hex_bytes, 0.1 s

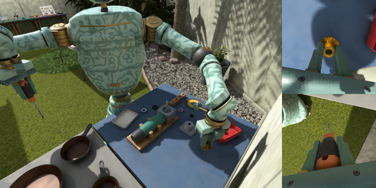R -462 315 470, -3 100 1, -39 -1 -92, 30. L 243 524 369, -1 100 -1, 97 1 24, 21. Base. Camera 585, -3 58 81, 100 5 0

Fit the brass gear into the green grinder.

800800800800800800FFF8D17B577D7F48017A7FFF800800800
